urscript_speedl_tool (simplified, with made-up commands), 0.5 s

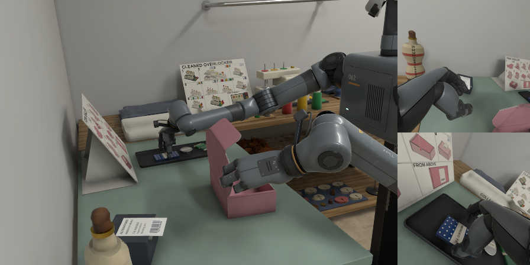R -163 546 1335, -10 99 -2, -36 -2 93, 67, tips 17 6 124, 27 89 125, 6 89 125, -13 40 66. L 71 364 718, -29 64 71, 94 5 34, 30, tips 17 -24 124, 26 -70 125, 6 -70 125, -13 -40 66. Base. Camera 581, -2 33 94, 100 5 0

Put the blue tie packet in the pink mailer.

right: speedl(in_tool([-0.001, 0.002, 0.008, 0.00, 0.00, 0.00]), a=5)
right: rq_move(69)
right: set_thumb([0.000, 0.000, 0.000])
right: set_index([0.000, 0.000, 0.000])
right: set_middle([0.000, 0.000, 0.000])
right: set_ring([0.000, 0.000, 0.000])
left: speedl(in_tool([0.000, 0.000, 0.000, 0.00, 0.00, 0.00]), a=5)
left: rq_move(175)
left: set_thumb([0.000, 0.000, 0.000])
left: set_index([0.000, 0.000, 0.000])
left: set_middle([0.000, 0.000, 0.000])
left: set_ring([0.000, 0.000, 0.000])
set_base([0.000, 0.000, 0.000])
